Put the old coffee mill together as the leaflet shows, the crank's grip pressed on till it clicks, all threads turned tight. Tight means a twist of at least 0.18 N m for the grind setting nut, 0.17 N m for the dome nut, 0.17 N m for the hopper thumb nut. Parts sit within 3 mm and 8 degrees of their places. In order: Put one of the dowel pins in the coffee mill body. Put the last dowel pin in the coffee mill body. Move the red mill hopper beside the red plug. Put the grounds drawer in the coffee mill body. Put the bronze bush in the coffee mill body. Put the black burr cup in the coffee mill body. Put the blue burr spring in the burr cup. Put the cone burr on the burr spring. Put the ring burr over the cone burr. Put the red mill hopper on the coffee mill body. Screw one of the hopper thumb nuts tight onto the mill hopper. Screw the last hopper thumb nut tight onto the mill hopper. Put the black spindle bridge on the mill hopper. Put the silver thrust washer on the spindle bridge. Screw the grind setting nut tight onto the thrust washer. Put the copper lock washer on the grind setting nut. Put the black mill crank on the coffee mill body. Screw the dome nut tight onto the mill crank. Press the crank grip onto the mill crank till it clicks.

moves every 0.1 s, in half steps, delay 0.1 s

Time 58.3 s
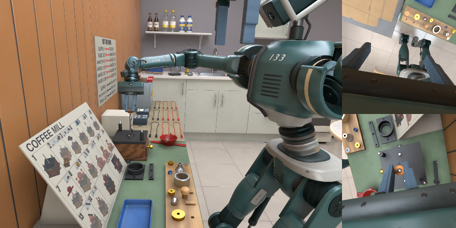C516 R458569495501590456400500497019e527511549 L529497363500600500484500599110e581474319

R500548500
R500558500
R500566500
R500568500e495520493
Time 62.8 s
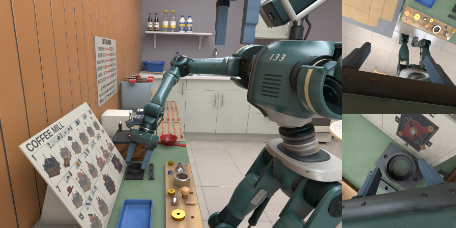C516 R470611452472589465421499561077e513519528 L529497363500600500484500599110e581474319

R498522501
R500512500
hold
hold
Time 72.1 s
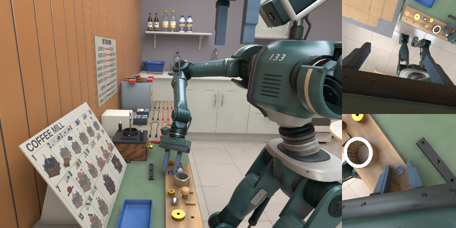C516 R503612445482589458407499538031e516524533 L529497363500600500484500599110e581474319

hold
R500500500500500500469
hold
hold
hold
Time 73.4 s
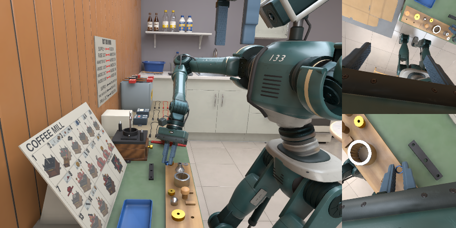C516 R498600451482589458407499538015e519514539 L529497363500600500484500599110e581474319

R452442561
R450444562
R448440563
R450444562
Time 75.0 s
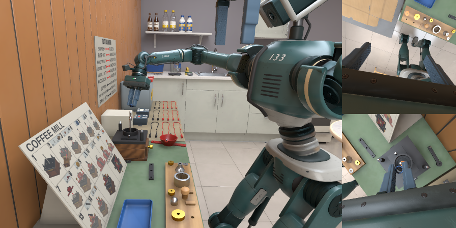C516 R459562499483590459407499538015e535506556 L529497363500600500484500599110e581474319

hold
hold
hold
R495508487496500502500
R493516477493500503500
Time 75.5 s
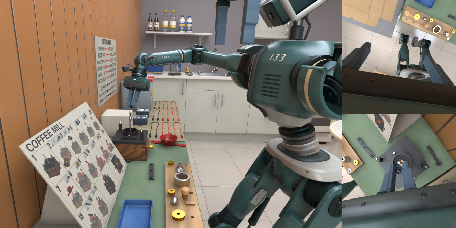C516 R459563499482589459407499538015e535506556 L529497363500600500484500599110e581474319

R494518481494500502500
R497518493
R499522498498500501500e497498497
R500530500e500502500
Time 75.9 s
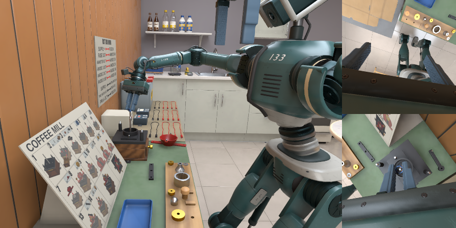C516 R458567495481588456407499538015e534507555 L529497363500600500484500599110e581474319

R500538500
R501550502
R501562502
R500570500
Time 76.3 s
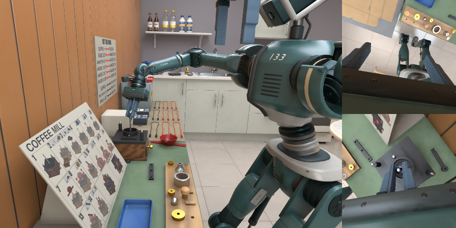C516 R458576495481587455407499538015e533510554 L529497363500600500484500599110e581474319

R500566500
R500556500
R500540500
R501526502
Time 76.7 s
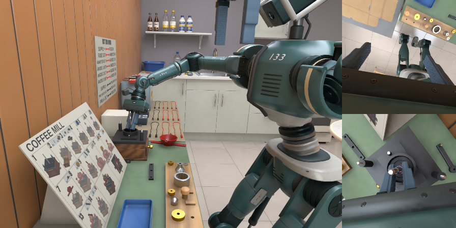C516 R458591495481587455407500538015e531515553 L529497363500600500484500599110e581474319

R501512502
hold
hold
R500502500502500499510
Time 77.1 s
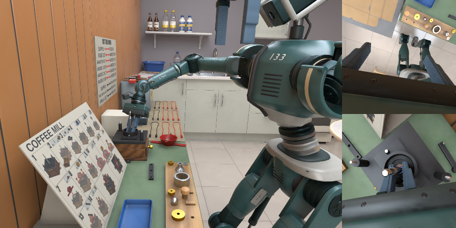C516 R458592495481587455407499538015e531516553 L529497363500600500484500599110e581474319

R500502500500500500507
R500502500500500500500
hold
R500494500
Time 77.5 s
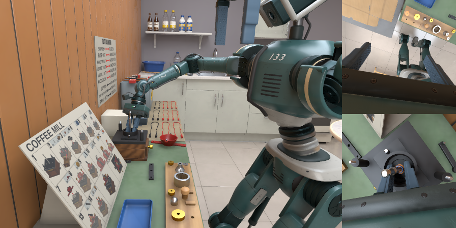C516 R458592495481588455407499538022e531516553 L529497363500600500484500599110e581474319

R500472500
R500446500
R500420500e509466507
R499402498
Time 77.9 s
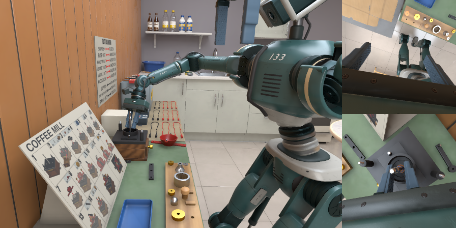C516 R458578495481588456407499538022e532511554 L529497363500600500484500599110e581474319

R499394498
R500394500
R500396500
R501400497
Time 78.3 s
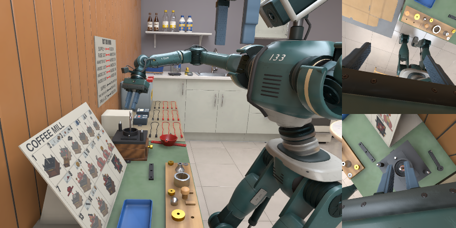C516 R458558496481588456408499538022e535505555 L529497363500600500484500599110e581474319

R506414493500498500500e503470497
R516436487500494500500e503472497
R530468474500490500500
R543496463502486499503
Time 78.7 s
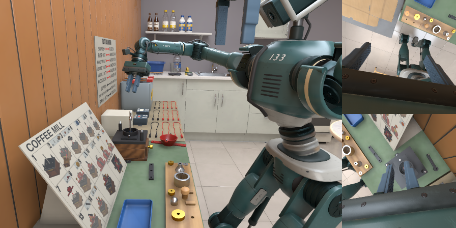C516 R461544492482588455406499534022e536500555 L529497363500600500484500599110e581474319

R556526453502482499500
R566548446501478497500
R570562445501478497500
R565566447500480500500
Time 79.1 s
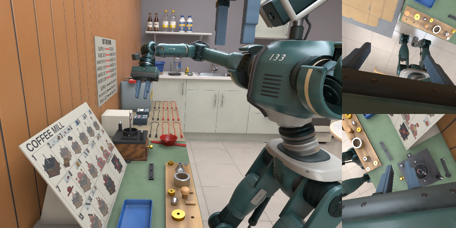C516 R475553481490588454402499520025e537502557 L529497363500600500484500599110e581474319

R564572450500480500500
R562572451500480500503
R562574451502482499500e482512488
R560576451502482499500e479508485
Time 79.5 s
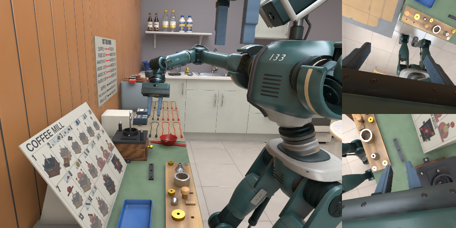C516 R489569470497589454400499505028e535506556 L529496363500600500484500599110e581474319

R559574454500482500500
R559574454500482500503
R559576454502482499500
R559576454502482499500
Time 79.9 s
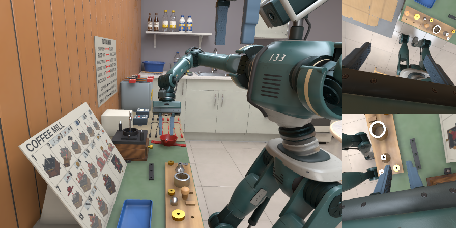C516 R504587459504589455401499489031e528510550 L529497363500600500484500599110e581474319

R553572456500482500500
R549568462500484500500e463520457
R533552475500490500500e472518470
R518536486500494500500
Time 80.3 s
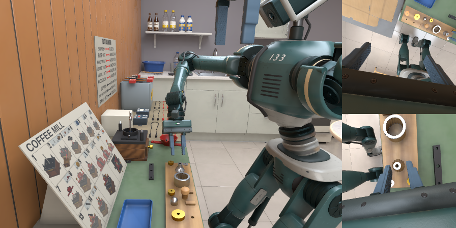C516 R512600452509589456402500480031e521515542 L529497363500600500484500599110e581474319

R507518495
R502506499
hold
hold
R500512500
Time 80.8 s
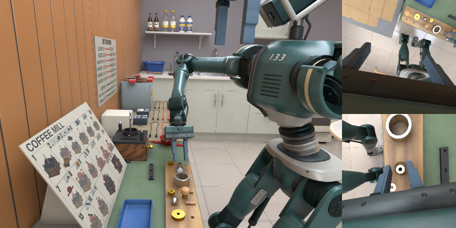C516 R513602451509589456402500479031e520516541 L529497363500600500484500599110e581474319

R500524500
R500524500
R498516501501502502500
R498508501
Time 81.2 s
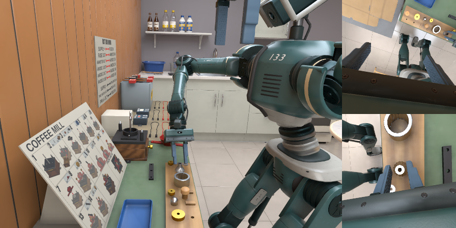C516 R513607451509589456402499479031e520518540 L529497363500600500484500599110e581474319

R500502500500500500500
hold
R500500500500500500469
hold
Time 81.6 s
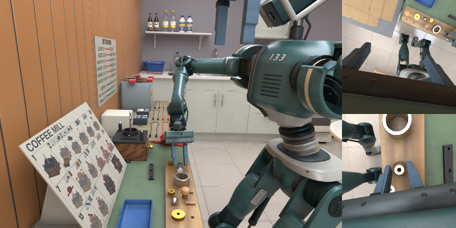C516 R513607451509589456402499479031e519519540 L529497363500600500484500599110e581474319

hold
hold
R500496500
R495482504500502500500
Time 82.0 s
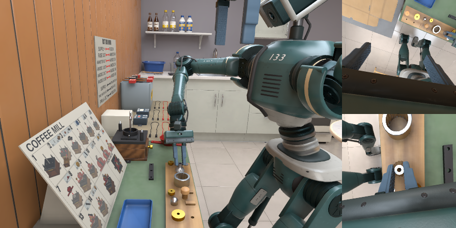C516 R513607452509589456402499479018e520519540 L529497363500600500484500599110e581474319

R486466512500504500500
R467452531500508500500
R452442546500514500500
R442440554500516500500
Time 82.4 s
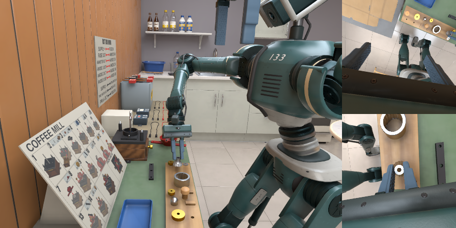C516 R508599456506589456401499484018e525514547 L529497363500600500484500599110e581474319

R439440556500516500500e536474535
R439442556500516500500
R441442555500516500500
R439442556500518500500
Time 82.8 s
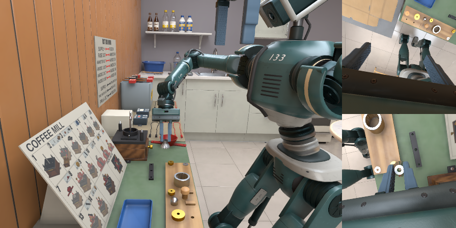C516 R495586468501589455400499497018e533510554 L529497363500600500484500599110e581474319

R439442556500518500500
R438440558500516500500
R439442558502516499500
R441442555502518499500
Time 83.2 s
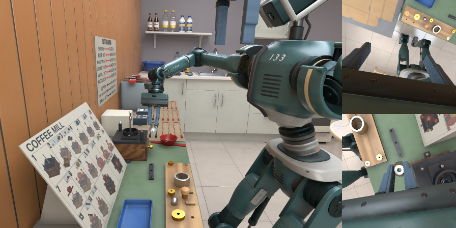C516 R479571483495590456401500511018e537507557 L529497363500600500484500599110e581474319

R439442556500518500500
R439444558500516500500e498482496
R441446557501516502500e498482496
R448460548501514502500e495484493
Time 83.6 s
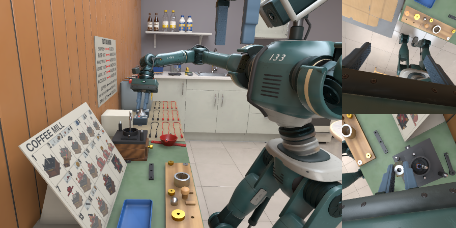C516 R466559495489590457403499524018e537504557 L529496363500600500484500599110e581474319

R460478538500512500500e492490492
R473496524500508500500e493498494
R486510512e495508498
R494512507501502502500e498508501
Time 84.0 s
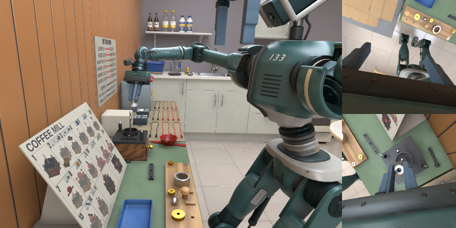C516 R460557501486590458405500530018e536504556 L529497363500600500484500599110e581474319

hold
hold
hold
R496502486
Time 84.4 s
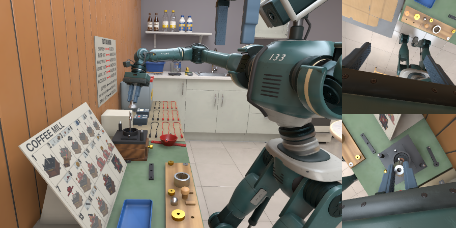C516 R459558501486590458405499530018e536504556 L529497363500600500484500599110e581474319

R491506473499500498500
R490510472
R493512477
R495512489
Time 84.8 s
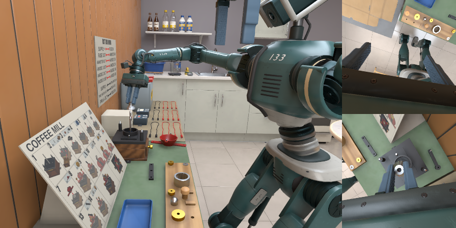C516 R458559496486590458405500530018e533504553 L529497363500600500484500599110e581474319

R499514498
R500520500
R500530500
R500538500
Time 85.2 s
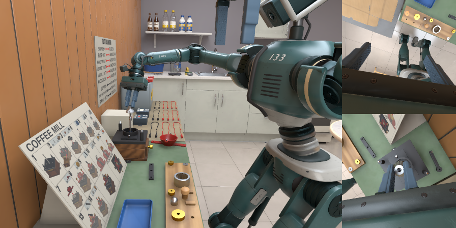C516 R457565495486590458405500530018e532506553 L529497363500600500484500599110e581474319

R501544502
R501554502
R500562500
R500558500e491512493
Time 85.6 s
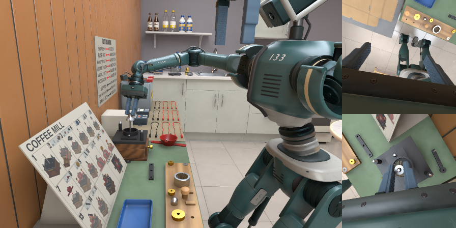C516 R458575495486590458405500530018e531510553 L529497363500600500484500599110e581474319

R500546500
R500530500
R500520500
hold
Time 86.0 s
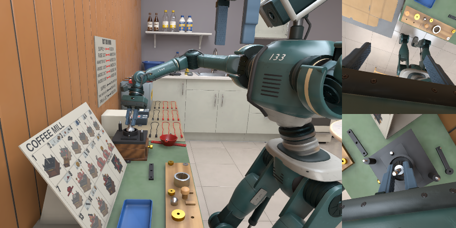C516 R458584495486589458405500530018e529511551 L529497363500600500484500599110e581474319

hold
hold
R500500500502500499510
hold
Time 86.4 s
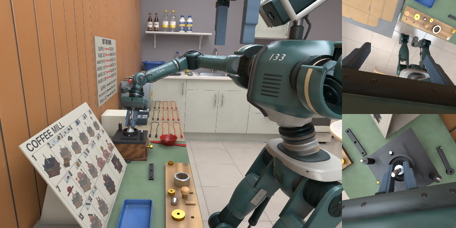C516 R458584495487590458405500530022e529511551 L529497363500600500484500599110e581474319

R500500500500500500500
hold
R501488502
R500462500
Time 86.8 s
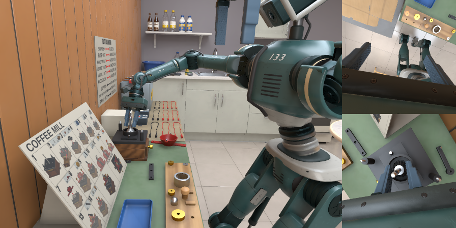C516 R458584495487590458405500530028e529511552 L529497363500600500484500599110e581474319

R500434500
R500412500
R502404499
R501402497
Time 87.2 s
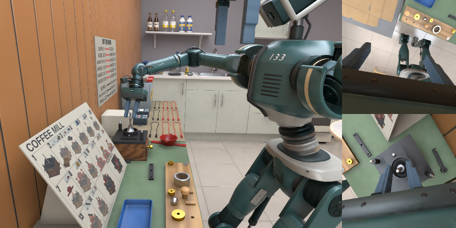C516 R458569495486590458405500530028e532506553 L529497363500600500484500599110e581474319

R504412494
R511434485500498500500e506470498
R524458468500496500505
R538480452499494498500
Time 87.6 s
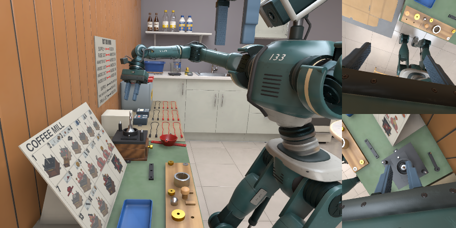C516 R459552493486590458405499530029e533500553 L529497363500600500484500599110e581474319

R549504441500492500505
R555524434500492500500
R559538428500492500505
R557548429500492500500
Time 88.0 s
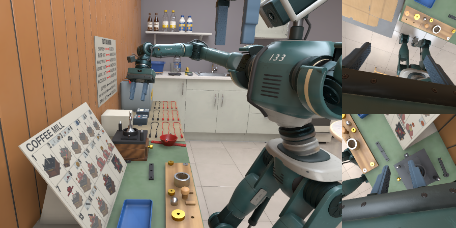C516 R472555478489590458403499524043e533500553 L529497363500600500484500599110e581474319

R558552431499492498504
R555554434497490499500e479502481
R555556434498490501505
R553558435500492500500
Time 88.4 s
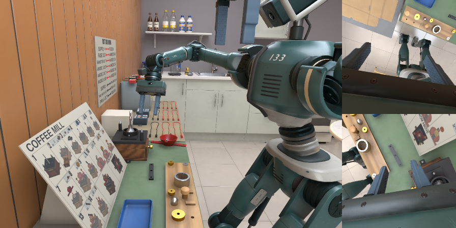C516 R484567463492590456401499517052e529501549 L529497363500600500484500599110e581474319

R553560435500492500504
R553560435500492500500
R552558437499494498504
R552558437497494499500
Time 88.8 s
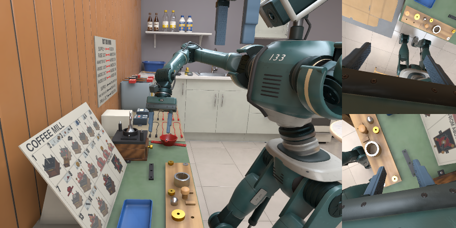C516 R496580448495590456401500511060e521504540 L529497363500600500484500599110e581474319

R554560436498492501504
R554560436500492500500e459522433
R550558438500492500504e462524429
R546556444500492500500e469532435
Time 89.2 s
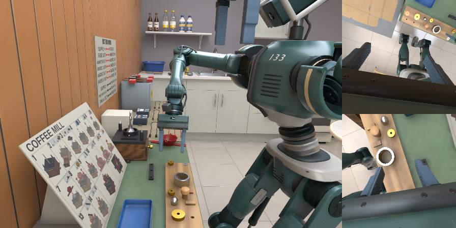C516 R507591436497589455400500506068e512509526 L529497363500600500484500599110e581474319

R536548457e479540455
R522538474500498500500e488534470
R510524487
R505510496
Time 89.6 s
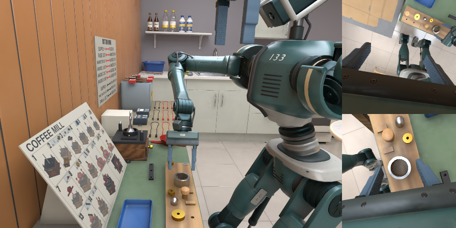C516 R514601428499589455400500503068e509515519 L529497363500600500484500599110e581474319

hold
hold
hold
R498514501498498501500
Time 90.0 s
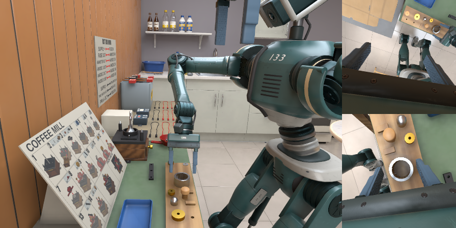C516 R514602428499589455400500503068e509516519 L529497363500600500484500599110e581474319

R496526502
R499526503
R500518500
R500510500501500502500
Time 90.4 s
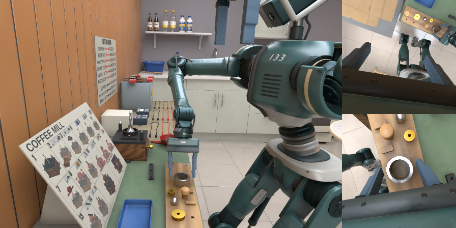C516 R514606428499589454400500502068e509519519 L529497363500600500484500599110e581474319

hold
hold
R500500500500500500460
R500500500500500500460
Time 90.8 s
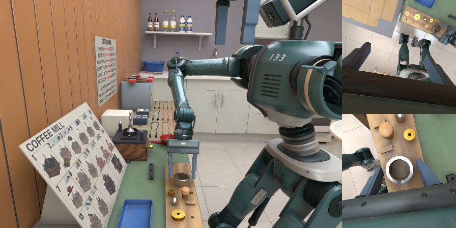C516 R514607428498589455400499502066e509520518 L529497363500600500484500599110e581474319

R500500500500500500460
R500500500500500500460
R498498501500500500490
R493482505500502500490
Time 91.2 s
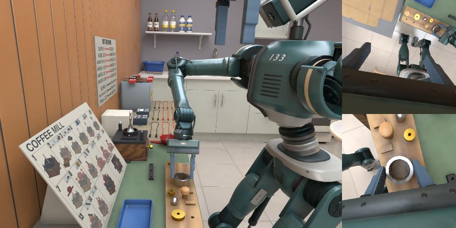C516 R514607428498589455400499502055e509520518 L529497363500600500484500599110e581474319

R484462513500504500490
R463448531500506500500e511450532 Le502500499
R443440545500510500500e519444546
R432436554500514500500e527452554
